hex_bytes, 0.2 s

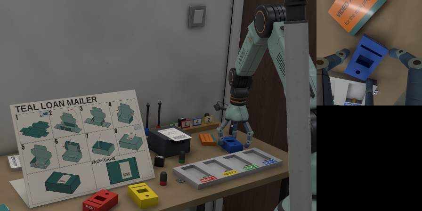R 328 671 1730, 0 100 0, 94 0 35, 93, tips 0 -54 147, 47 27 147, -47 27 146. Base. Camera 702, 2 30 95, 100 -5 0

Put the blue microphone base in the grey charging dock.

80280182380080080066380080E8007EB7F78008107F4800800800800
